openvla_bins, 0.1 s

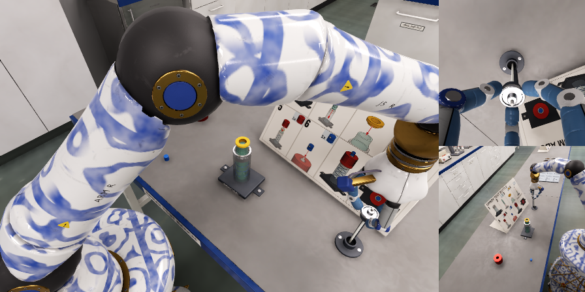R 287 124 495, 5 71 71, 32 -68 66, 28, tips 0 -22 147, 20 11 146, -19 11 146. Base. Camera 593, -4 -71 -71

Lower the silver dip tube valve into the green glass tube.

128 121 121 128 128 128 24 128 128 128 128 128 128 128 128 128 128 128 128
